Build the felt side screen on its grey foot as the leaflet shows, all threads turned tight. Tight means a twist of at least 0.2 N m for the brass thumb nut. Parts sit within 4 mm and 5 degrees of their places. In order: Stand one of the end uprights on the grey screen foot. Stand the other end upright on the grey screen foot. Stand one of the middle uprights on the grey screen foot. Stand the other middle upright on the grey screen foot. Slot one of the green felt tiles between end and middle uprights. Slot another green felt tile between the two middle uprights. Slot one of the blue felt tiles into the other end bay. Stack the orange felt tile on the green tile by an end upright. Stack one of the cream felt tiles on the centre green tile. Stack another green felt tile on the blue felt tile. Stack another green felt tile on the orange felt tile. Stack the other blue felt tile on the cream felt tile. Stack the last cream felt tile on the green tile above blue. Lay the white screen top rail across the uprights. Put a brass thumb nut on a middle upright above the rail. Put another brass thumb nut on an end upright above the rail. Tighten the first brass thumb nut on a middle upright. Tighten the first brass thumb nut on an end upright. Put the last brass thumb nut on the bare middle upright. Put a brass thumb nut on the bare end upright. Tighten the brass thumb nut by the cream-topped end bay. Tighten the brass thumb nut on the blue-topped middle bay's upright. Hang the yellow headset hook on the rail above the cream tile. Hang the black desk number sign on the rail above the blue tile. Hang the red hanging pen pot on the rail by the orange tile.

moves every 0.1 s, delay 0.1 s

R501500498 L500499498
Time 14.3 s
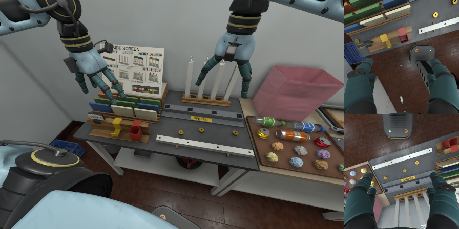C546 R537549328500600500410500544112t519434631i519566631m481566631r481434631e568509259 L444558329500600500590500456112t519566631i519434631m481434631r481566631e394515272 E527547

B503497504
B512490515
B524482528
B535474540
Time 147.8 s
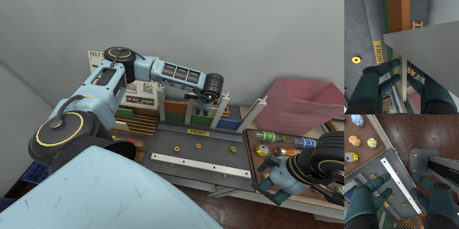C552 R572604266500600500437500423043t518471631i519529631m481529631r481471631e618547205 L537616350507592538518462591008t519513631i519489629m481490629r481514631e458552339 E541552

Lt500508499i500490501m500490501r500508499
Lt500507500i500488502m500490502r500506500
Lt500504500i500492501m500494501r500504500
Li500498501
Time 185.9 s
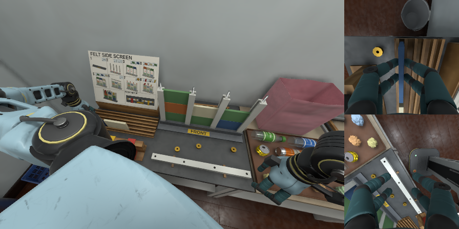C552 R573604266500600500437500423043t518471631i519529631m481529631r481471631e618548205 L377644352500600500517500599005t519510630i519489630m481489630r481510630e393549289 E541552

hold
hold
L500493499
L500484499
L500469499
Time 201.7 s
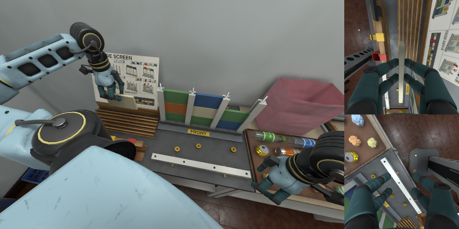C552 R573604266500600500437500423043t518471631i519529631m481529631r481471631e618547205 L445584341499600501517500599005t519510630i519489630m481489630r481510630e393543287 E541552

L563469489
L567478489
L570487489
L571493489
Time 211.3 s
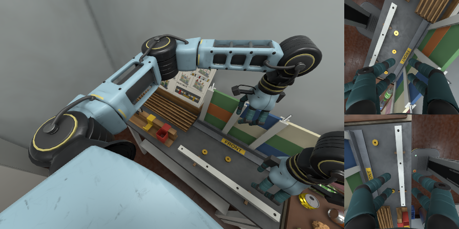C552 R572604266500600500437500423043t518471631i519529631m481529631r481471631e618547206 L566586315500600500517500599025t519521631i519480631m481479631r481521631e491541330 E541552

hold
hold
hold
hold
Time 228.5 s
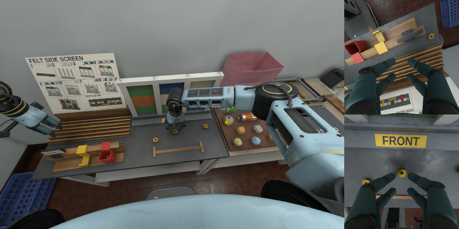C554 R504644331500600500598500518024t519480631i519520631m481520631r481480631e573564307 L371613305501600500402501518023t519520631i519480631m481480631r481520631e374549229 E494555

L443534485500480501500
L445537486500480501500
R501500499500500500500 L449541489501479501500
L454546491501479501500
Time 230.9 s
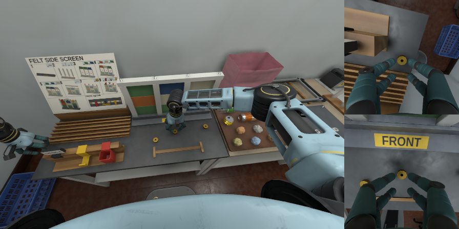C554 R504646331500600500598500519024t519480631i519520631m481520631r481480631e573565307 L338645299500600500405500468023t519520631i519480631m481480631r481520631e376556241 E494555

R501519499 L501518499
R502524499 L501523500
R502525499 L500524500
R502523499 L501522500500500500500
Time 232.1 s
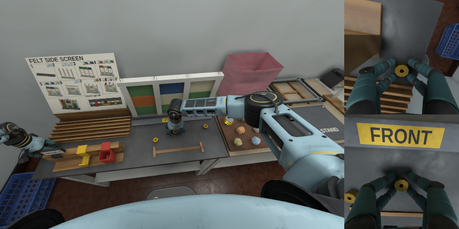C554 R504659331500600500598500519018t519484631i519517631m481517631r481483631e570571306 L338659299500600500405500468017t519517631i519483631m481483631r481517631e379563248 E494555

Rt500505500i500495500m500495500r500506500 Lt500495500i500505500m500505500r500495500
Rt500505500i500495500m500495500r500505500 Lt500495500i500505500m500505500r500495500
Ri500495500m500495500 Li500505500m500505500r500495500
Rt500503499i500496498m500495498r500505498 Lt500499499i500503499m500503499r500498499
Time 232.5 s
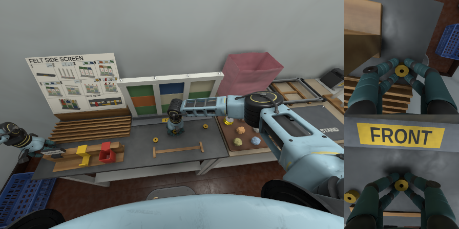C554 R504659331500600500598500519007t519489631i519512631m481512631r481489631e570571306 L338659299500600500405500468007t519511631i519488631m481488631r481512631e379563248 E494555

Rt500503499i500495498m500495498r500506498 Lt500497499i500506498m500506498r500495498
Rt500503499i500495498m500495498r500506498 Lt500497499
Rt500503499
hold
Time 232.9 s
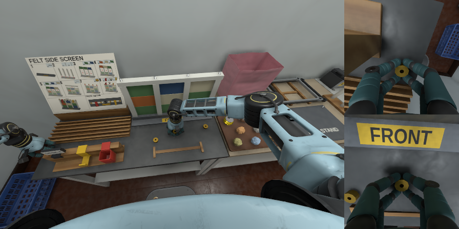C554 R504659331500600500598500519004t519491631i519511630m481509630r481491631e570571306 L338659299500600500405500468001t519509630i519492630m481492630r481509630e379563248 E494555

Rr500503499
Rm500498499
Ri500495499m500499500
hold
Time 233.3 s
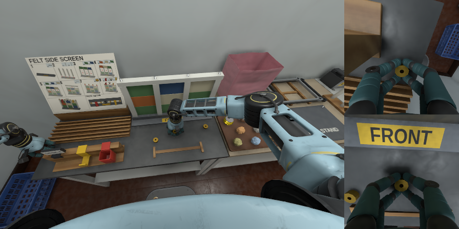C554 R504659331500600500598500519003t519491631i519510630m481508630r481492630e570571306 L338659299500600500405500468000t519509630i519492630m481492630r481509630e379563248 E494555

R501496499 L501495499
R501491499 L501488499
R501479499500499500500 L503476499
R502465499500498500500 L506461499
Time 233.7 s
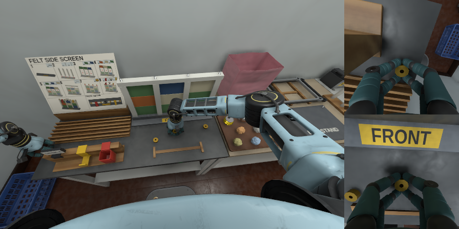C554 R505656331500600500598500519003t519491631i519510631m481508630r481492630e570570306 L338656299500600500405500468000t519509630i519492630m481492630r481509630e378561246 E494555

R504451498501492500500 L517451500
R507441497502484500500 L532449502501500500500
R511436497503475500500 L545451504502501500500
R514435497503467499500 L554455505
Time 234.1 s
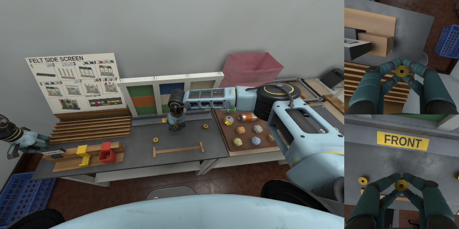C554 R506639331500600502594500533003t519491631i519510631m481508630r481492630e577561307 L346640300500600501405500468000t519509630i519492630m481492630r481509630e375553235 E494555

R515434499504462498500 L558457506502501500500
R516434502506458498500 L560459506502500500500
R515434505509456497500 L560459508503500500500
R515434508511455496500 L559459510504500500500
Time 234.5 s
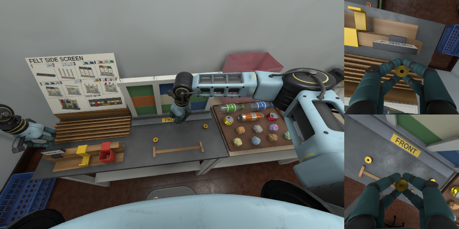C554 R511617332499600509570495571003t519491631i519510631m481508630r481492630e584550306 L365627303499600504405500469000t519509630i519492630m481492630r481509630e374550227 E494555

R514434510512454495500 L559459513505501500500
R514435511512454493500e516466490 L558459516506501500500
R513435511513455491500e513469490 L557459518507501500500
R513435512513455490500e512471489 L557459520507501500500
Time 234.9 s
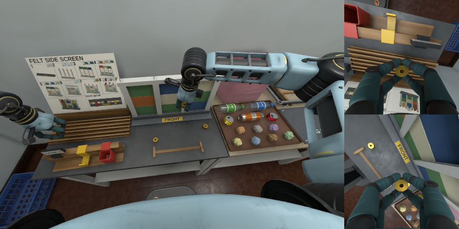C554 R515595336497597522524479595003t519491631i519510631m481508630r481492630e590539303 L383613308498599510405501470000t519509630i519492630m481492630r481509630e374549227 E494555

R512439519513457489500e508476491 L557459519507501500500
R511447530513459488500 L557459519507501500500
R508460542512464488500 L556459519508501500500
R505476550510471490500e495493501 L556460520508501500500e505490532
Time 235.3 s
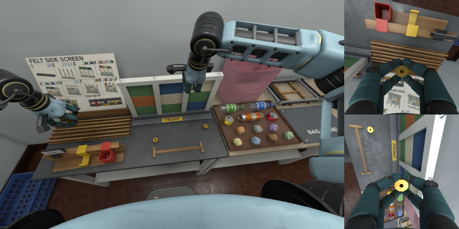C554 R518577345495594535476465591003t519491631i519510631m481508630r481492630e592533301 L401600316497598519404503471000t519509630i519492630m481492630r481509630e374548235 E494555

R502489550507479492500e486498507 L556460520508501500500
R501499542505487494500 L556459520508501500500
R500505531503492497500 L555460520508500501500
R500508521 L555460520508501501500
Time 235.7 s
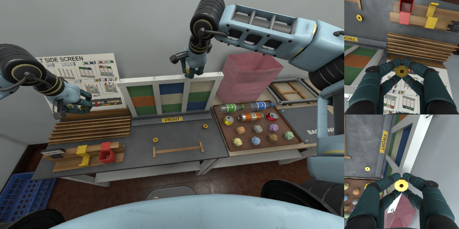C554 R518575360495592539456463582003t519491631i519510631m481508630r481492630e588532302 L420587323496596527404504471000t519509630i519492630m481492630r481509630e377543247 E494555

R500508513 L553463526508501501500
R500506506t500503499i500495497 L550469535507501500500
R500504502501500500500 L544477545507501500500
L537486552507501500500
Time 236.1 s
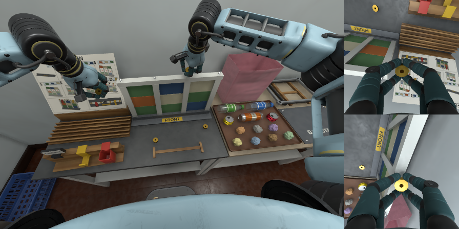C554 R517577364495591540455462581002t519491630i519509630m481508630r481492630e586534303 L436576335495594535404505473000t519509630i519492630m481492630r481509630e384539263 E494555

R500501499 L528493551506500500500
L519500544505500500500
L511504533
Ri500497499m500498499 L504508523
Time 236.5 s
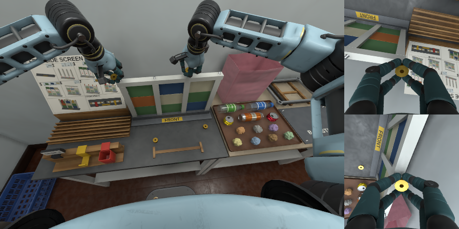C554 R517578364495591540455462581000t519492630i519508630m481508630r481492630e586534303 L443575350495592539404506473000t519509630i519492630m481492630r481509630e393538274 E494555

L500508515
L499507507
L499504503
L499502500
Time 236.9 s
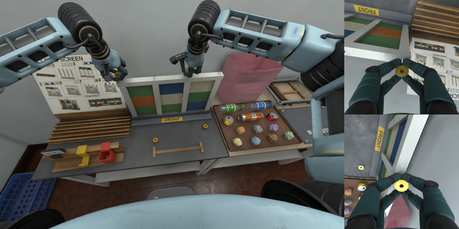C554 R517578364495591540455462581000t519492630i519509630m481508630r481492630e587534303 L443577354495591540404506473000t519509630i519492630m481492630r481509630e395539276 E494555

hold
L500500498
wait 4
L499500498
R500499498
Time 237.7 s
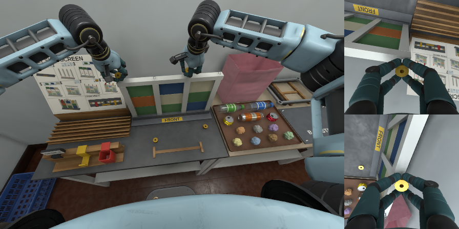C554 R517578364495591540455462581000t519492630i519509630m481508630r481492630e586534303 L443578354495591540404506473000t519509630i519492630m481492630r481509630e395539276 E494555

hold
hold
R500499499
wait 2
R500502498500495498500 L501501499501495498500
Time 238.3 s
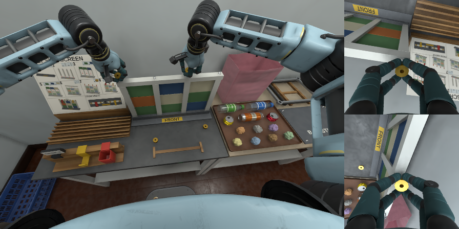C554 R517578364495591540455462581000t519492630i519509630m481508630r481492630e586534303 L443578354495591540404506473000t519509630i519492630m481492630r481509630e395539276 E494555

R501504497501490495500 L501503498501490496500e501500501
R501505497501486493500 L501504498501487495500
R501505498501485493500 L501504498501486494500
R501503499501484493500 L501503499
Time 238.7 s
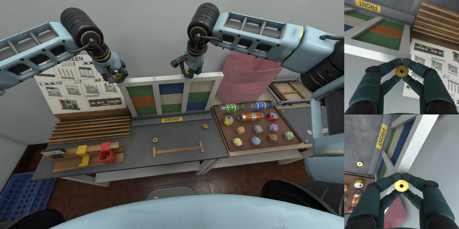C554 R517579363495591541442464573000t519492630i519509630m481508630r481492630e587534303 L443579354494591541408511461000t519509630i519492630m481492630r481509630e395539276 E494555

R502502499501484493500 L502502500
R500501499501484493500 L500500500500498499500
R498500499499486494500 L498499499499498499500
R498499501492494496500m501498499r501503499 L498499501493494497500
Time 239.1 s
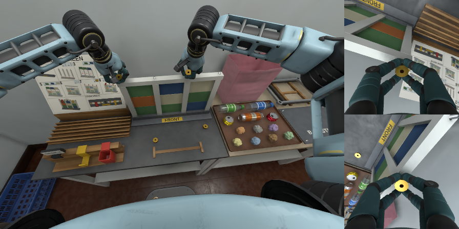C554 R517580363495591540428469561000t519492630i519509630m481508630r481492630e586534303 L443580354494591540411514457000t519509630i519492630m481492630r481509630e395540276 E494555

R499498503485503499500i501498500m501498500r501503499 L499498503486489495500
R500498505479511501500 L500498505480486493500
R500499505477516502500 L501499505477484493500
R500499504476519501500i501497499m501498499r501503499 L501499504476483494500
